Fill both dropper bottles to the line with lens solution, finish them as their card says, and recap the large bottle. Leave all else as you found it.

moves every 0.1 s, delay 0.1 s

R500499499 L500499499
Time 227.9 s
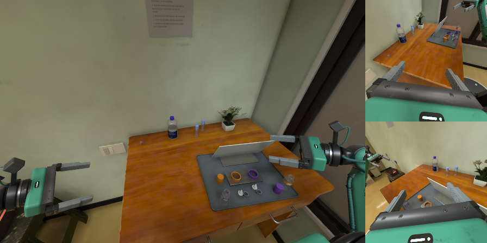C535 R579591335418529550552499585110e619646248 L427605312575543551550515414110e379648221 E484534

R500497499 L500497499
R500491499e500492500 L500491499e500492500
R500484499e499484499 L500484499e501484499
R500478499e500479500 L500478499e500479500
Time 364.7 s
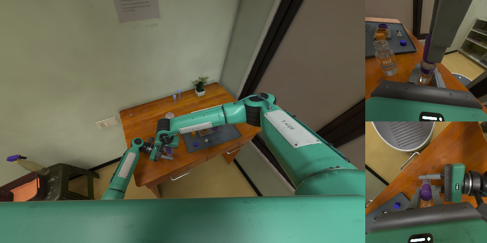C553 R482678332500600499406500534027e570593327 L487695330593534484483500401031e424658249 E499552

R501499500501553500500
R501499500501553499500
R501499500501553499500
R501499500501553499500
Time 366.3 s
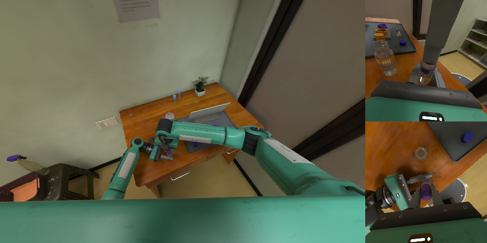C553 R483678333500600501590500456027e572624309 L487695329593534484483500402031e424658249 E499552

R499498498499541500500
R499498498499530500500
R500498499500517500500 L501500500
hold
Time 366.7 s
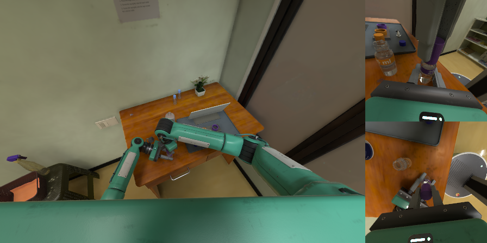C553 R483678332501600500557499418027e570628306 L486695329593533483481500402031e424658250 E499552

hold
R499498499500512500500e497507494
R499498499501523500500
R500498499501526501500
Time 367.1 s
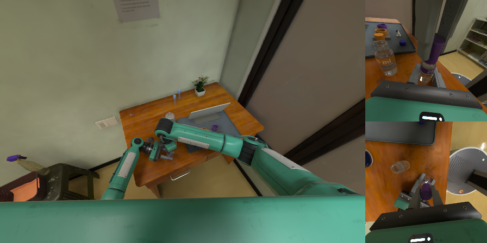C553 R483678332501600500542499409027e569631303 L486694329593534483482500402031e424658249 E499552

R500498499500523501500
R500498499500515500500
hold
hold
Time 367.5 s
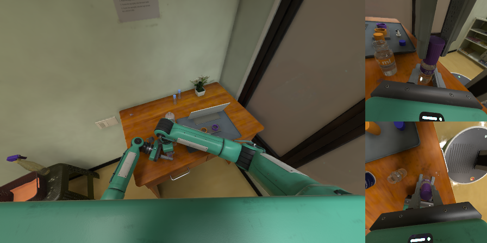C553 R483678332501600500517500401027e568633301 L486694329592534483482500402031e424658249 E499552

hold
hold
R501497499
hold
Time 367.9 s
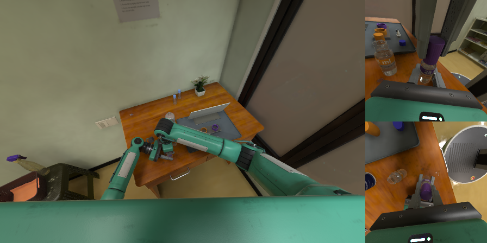C553 R483678332501600500517500401027e568633301 L486695329592534483482500402031e424658249 E499552

hold
R500497499 L500500500500499500522
hold
hold
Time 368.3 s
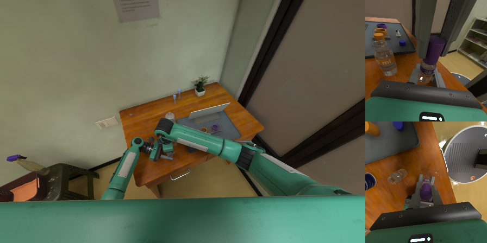C553 R483678332501600500517500401027e568633301 L487694329592534483482500402031e424658250 E499552

hold
hold
R501495499 L496497500
R501490499 L490495501
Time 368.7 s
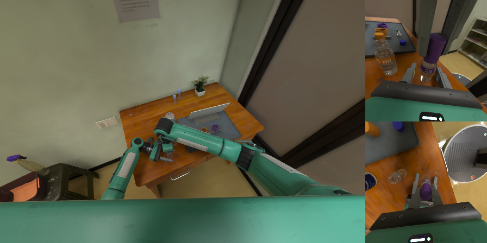C553 R482677332501600500516500401027e568633301 L486695329593534483482500402053e424658249 E499552

R501482499 L481492502
R502475500 L473489503
R507471504 L469487504
R515472509500499500500 L469487506
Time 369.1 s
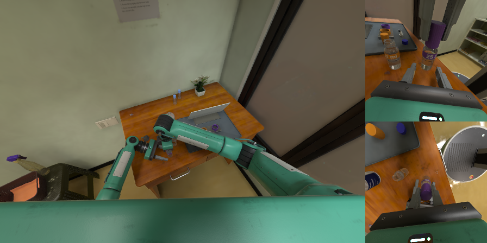C553 R483669333501600500516500401027e569630304 L477691331593534484483500402053e417657250 E499552

R526475517500497500500 L477490513500497500500
R536480524500496500500 L488494522500493500500
R542488528499496500500 L503499534500489500500
R544494529500496500500 L515502541500486500500
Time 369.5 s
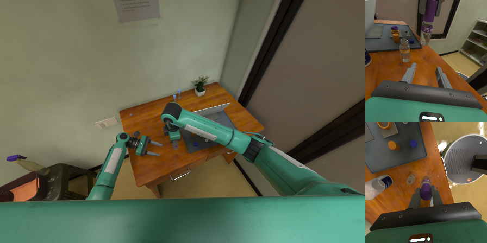C553 R496659341500600500521500402027e580625307 L468688339594534491490500401053e416655255 E499552

R544498529500496500500 L515502534500488500500
R543499529500495500500 L510501521500492500500
R543499529500495500500 L504501510
R543499529500496500500
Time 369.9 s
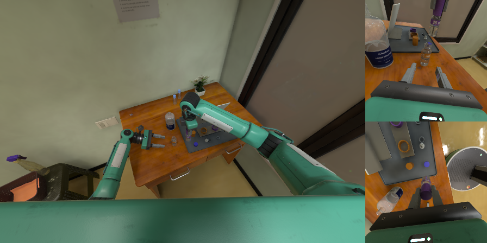C553 R513658352500600500527500404027e590621307 L473689351594534504504500400053e421655258 E499552

R543499530501496500500
R543500529501496500500
R544499529500496500500
R543499529500496500500
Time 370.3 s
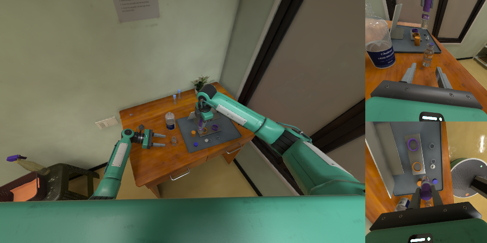C553 R535658367500600500534500406027e604613306 L473689352594534505505500400053e421655259 E499552

R543499529500496500500
R541500528500496500500
R535502524501497499500
R526507517501498499500
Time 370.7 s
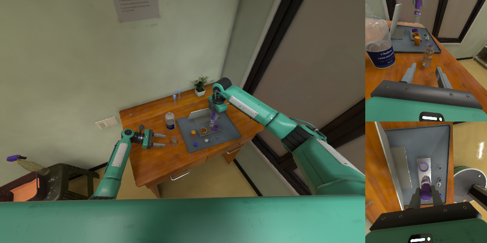C553 R552658378500600499539499408027e608609306 L473689352594534505505500400053e421655259 E499552

R514511509
R504512502
R499509499
R499505498
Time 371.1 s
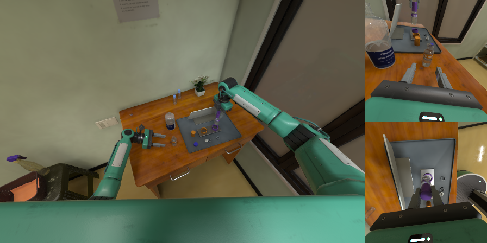C553 R559664383501600500541500409027e609609306 L473689352594534505505500400053e421655259 E499552

R499503498
R499502499
hold
hold
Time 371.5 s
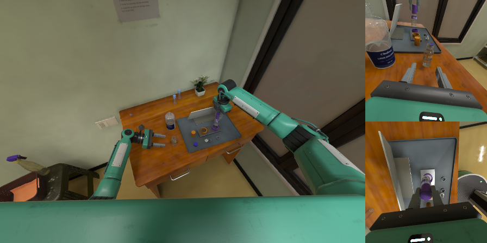C553 R559665383501600500540500409027e609610305 L473689352594534505505500400053e421655259 E499552

hold
hold
hold
hold
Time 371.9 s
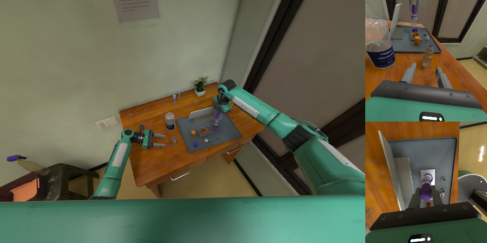C553 R559665383501600500540500409027e609610305 L473689352594534505505500400053e421655259 E499552

R499499498
hold
R500499499
hold
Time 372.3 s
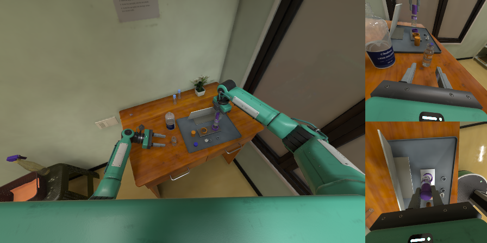C553 R558665383501600500540500409027e609610305 L473689352594534505505500400053e421655259 E499552

hold
L505500499500500500494
L511501499
L520504498
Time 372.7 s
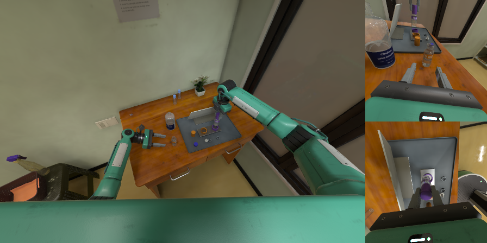C553 R559665383501600500540500409027e609610305 L474689352594534505505500400049e421655259 E499552

L527506498
L527506499
L523506500500500501496
L518505500
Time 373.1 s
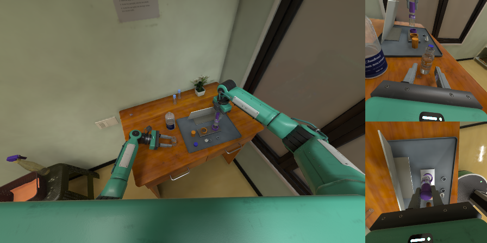C553 R559665383501600500540500409027e609610305 L484692352594534505505500400047e427656259 E499552

L515504500
L510503499
L506501499
hold
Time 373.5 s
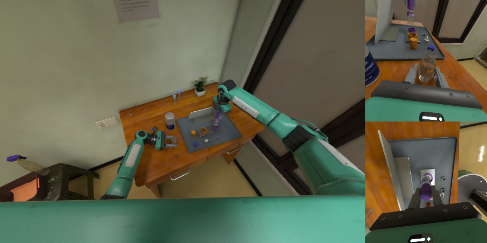C553 R559665383501600500540500409027e609610305 L491694352594534504505500400043e431656260 E499552

hold
L499499499501500500494
hold
L500500499500500499494
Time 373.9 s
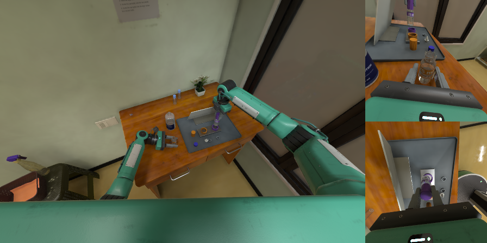C553 R559665383501600500540500409027e609610305 L492694352594535505505500400039e431656260 E499552

L500500500500500499494
L499499500500500500494
hold
hold
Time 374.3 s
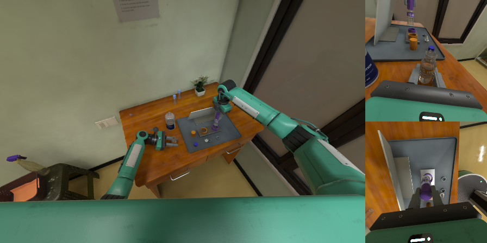C553 R559665383501600500540500409027e609610305 L492695352594534505505500400031e431656260 E499552

L500499499500500500494
hold
hold
hold
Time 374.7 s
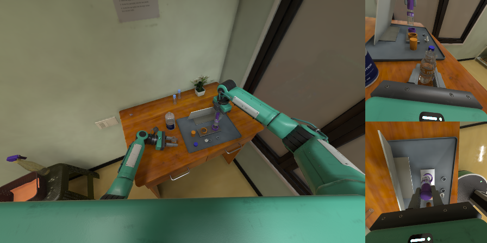C553 R559665383501600500540500409027e609610305 L492695352594534505505500400030e431656260 E499552

R500500498
R500500497
R500500496
R500500496
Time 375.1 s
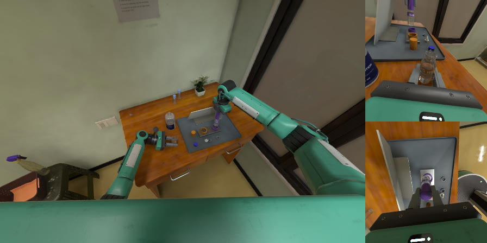C553 R559666383501600500540500409027e609610305 L492695352594534505505500400030e431656260 E499552

R500501496
R499503497
R499505498500499500500
R499506498
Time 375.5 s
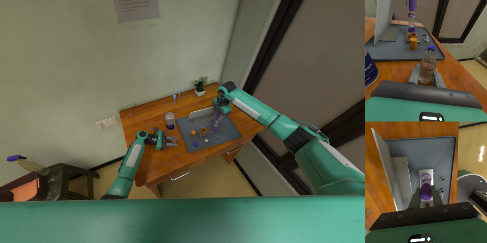C553 R559667381501600500541500409027e609611304 L492695352594534505505500400030e431656260 E499552

R500506499
R500505499
hold
R499500499
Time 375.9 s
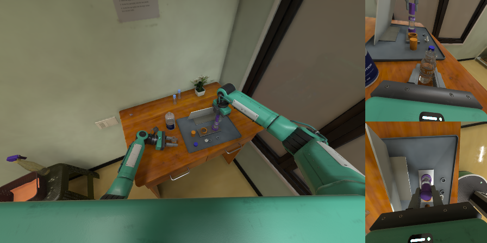C553 R559670381501600500541500409027e609611304 L492695352594534505505500400030e431656260 E499552

hold
hold
R500501499
R500502499
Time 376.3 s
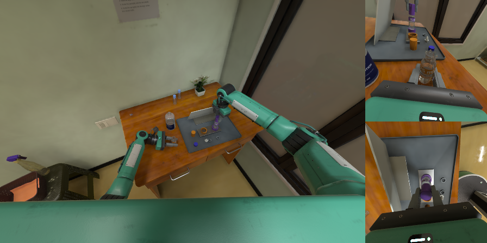C553 R559670381501600500541500409027e609612304 L492695352594534505505500400030e431656260 E499552

R500504499
R501506499 L500499499
R501506500
R501503500
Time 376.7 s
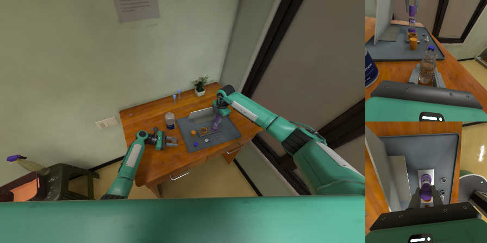C553 R558672381500600500541500409027e609612304 L492695352594534505505500400030e431656260 E499552

hold
hold
R500500499
R500501500
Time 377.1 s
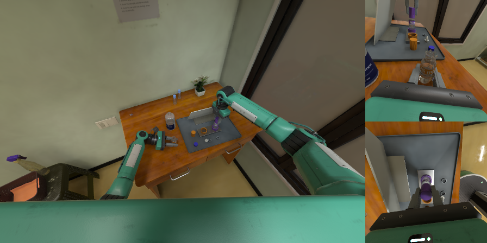C553 R559673381500600500541500409027e608613304 L492694352594534505505500400030e431656260 E499552

hold
hold
R501502499501500500516
hold
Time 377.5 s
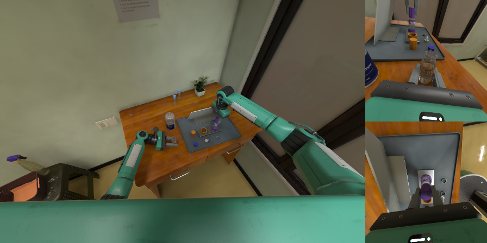C553 R559673381500600500541500409027e608613304 L492695352594534505505500400030e431656260 E499552

hold
R499498500
R499497499
R499493499
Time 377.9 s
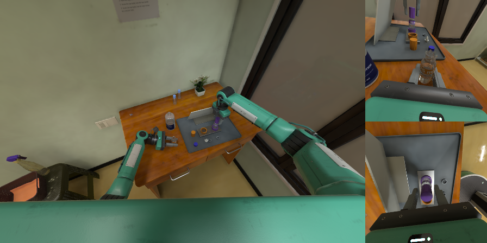C553 R559674381500600500541500409043e608613303 L492694352594534505505500400030e431656260 E499552

R499488499
R499481498500499500500
R497479494500494500500
R489492483500480500500
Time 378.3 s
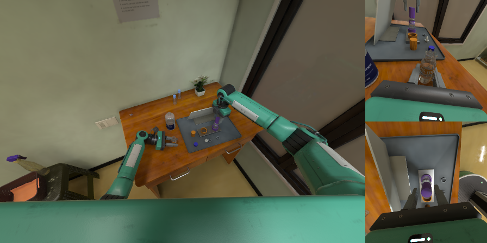C553 R558669381500600500542500409043e609611304 L492695352594534505505500400030e431656260 E499552

R480508473499466500494
R476516468499459500500
R475517467500457500496
R477516468500459500500
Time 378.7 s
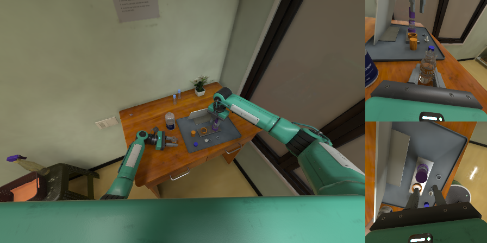C553 R549672370500600500582500443033e612612302 L492695352594534505505500400030e431656260 E499552

R479514471500464501500
R485510479500474501500
R491506487500484500500
R496502493500492500500
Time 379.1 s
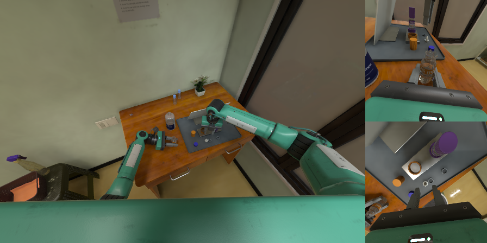C553 R542677360500600501599500485033e612613301 L492694352594534505505500400030e431656260 E499552

R498500497
hold
hold
R500507499500501500495
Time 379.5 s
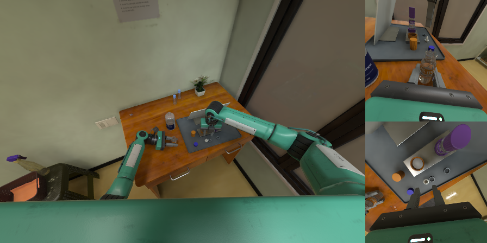C553 R541678358500600501600500492033e612613300 L492695352594534505505500400030e431656260 E499552

R500516498
R499522498500500500500
R499523499500500500495
R499520499
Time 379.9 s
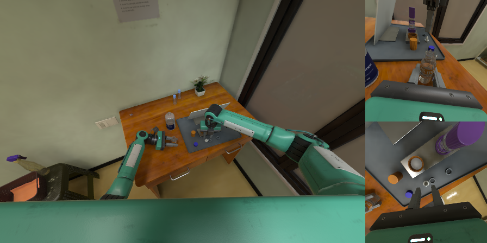C553 R541684358500600500600500491028e611616300 L492694352594534505505500400030e431656260 E499552

R500516499
R500511499
R500506499
R500502499
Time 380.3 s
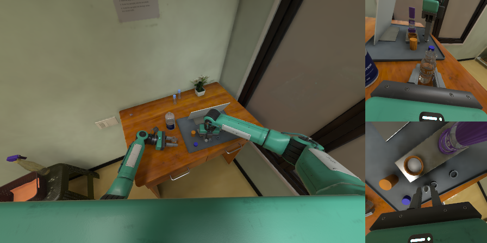C553 R541692358500600500600500491023e609618299 L492694352594534505505500400030e431656260 E499552

hold
R499499499500500500495
hold
hold
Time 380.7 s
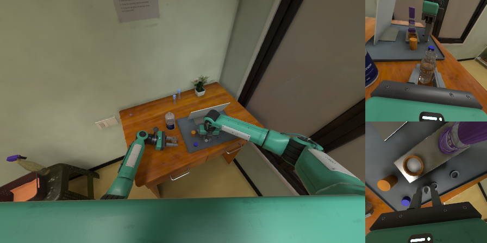C553 R541693358500600500600500491018e609619299 L492695352594534505505500400030e431656260 E499552

R500499500500500500495
hold
R500499499500500500496
hold
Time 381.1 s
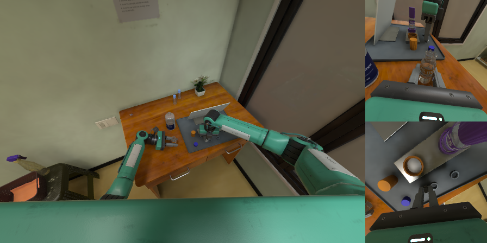C553 R541693358500600500600500491013e609619299 L492695352594534505505500400030e431656260 E499552

hold
hold
R500499499501500500497
hold
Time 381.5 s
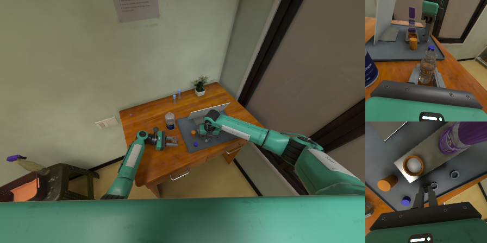C553 R541693358500600500600500491011e609619298 L492695352594534505505500400030e431656260 E499552

R500499499500500500500
hold
L500499499500500500522
hold
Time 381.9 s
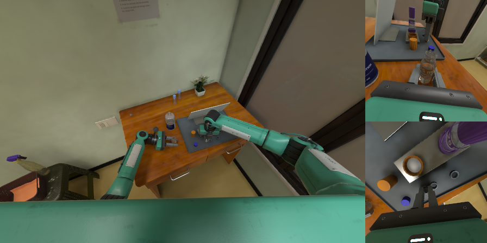C553 R541693358500600500600500491011e609619298 L492695352594534505505500400031e431656260 E499552

hold
L499499499
hold
L495497499
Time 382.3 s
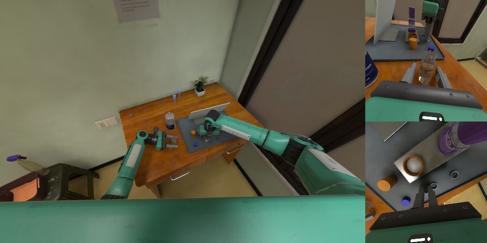C553 R541693358500600500600500491011e609619298 L492694352594534505505500400052e431656260 E499552

L490495499
L482493498
L475491497
L470489497
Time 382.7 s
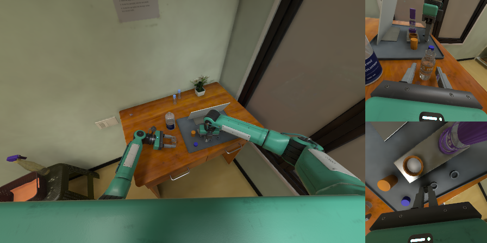C553 R541693358500600500600500491011e609619298 L487693352594534505505500400052e429656259 E499552

L469488498
L470488502500498500500
L474487509500495500536
L482488527500488501500
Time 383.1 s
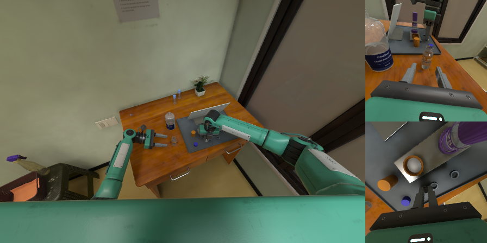C553 R541693358500600500600500491011e609619299 L474688352594534506506500400052e422656258 E499552

L490488544500481502500
L494489550499479502500
L495490546499480502500
L495492534500485501500
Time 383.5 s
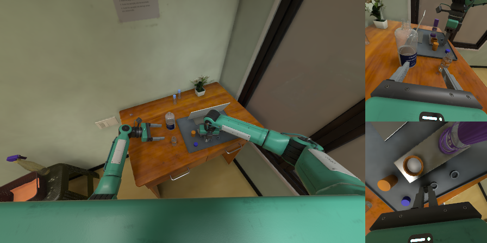C553 R541693358500600500600500491011e609619298 L469683369589536528530500405088e423655262 E499552

L497495521500490500500
L499497510
hold
hold
